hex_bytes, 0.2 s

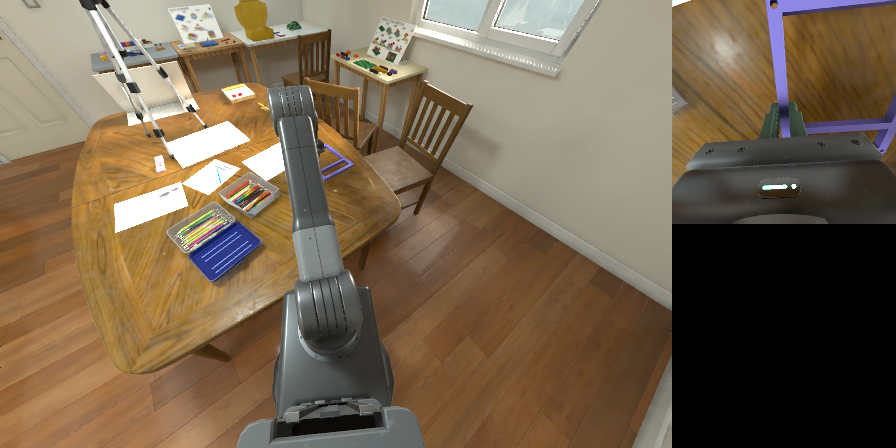R -107 658 844, 0 100 0, 78 0 63, 13. Base. Camera 725, 0 79 61, 100 0 0

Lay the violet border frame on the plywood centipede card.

5E56B5700800800800FFF800800800
